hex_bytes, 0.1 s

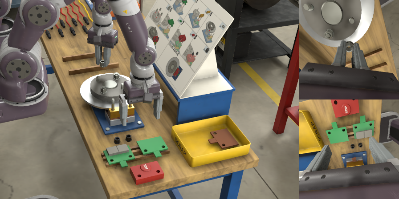R 23 909 1153, 0 100 0, -93 0 -36, 94. L -113 938 1498, 0 100 0, -95 0 32, 18. Base. Camera 1070, 3 59 81, 100 -6 0

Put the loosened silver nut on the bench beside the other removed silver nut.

8008008008008008000107B78CF8B7807805A6CFFF800800800
